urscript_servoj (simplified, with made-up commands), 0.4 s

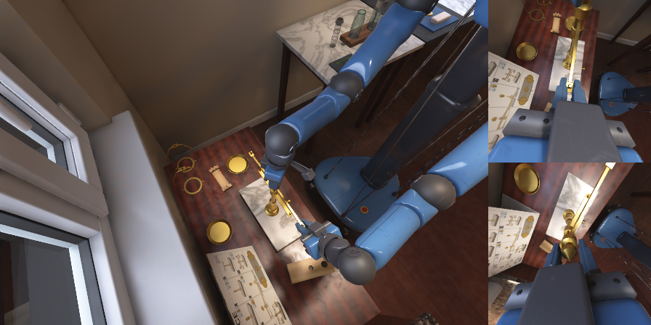R joints -18 68 43 0 -110 69, 708 -9 359, 0 0 -100, -78 -63 0, 36. L joints 7 53 54 44 -106 -83, 705 143 306, 2 -67 -74, -100 -3 0, 13. Torso joints 725. Base. Camera 909 241 1054, -18 -45 -88, -87 48 -6
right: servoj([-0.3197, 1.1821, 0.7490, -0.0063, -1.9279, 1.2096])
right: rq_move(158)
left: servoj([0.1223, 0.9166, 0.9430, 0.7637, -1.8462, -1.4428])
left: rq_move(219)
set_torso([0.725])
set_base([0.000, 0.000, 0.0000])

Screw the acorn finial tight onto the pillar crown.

right: servoj([-0.3187, 1.1768, 0.7628, -0.0049, -1.9307, 0.3024])
left: servoj([0.1230, 0.9165, 0.9429, 0.7658, -1.8466, -1.4438])
left: rq_move(254)
set_base([0.000, 0.000, 0.0002])
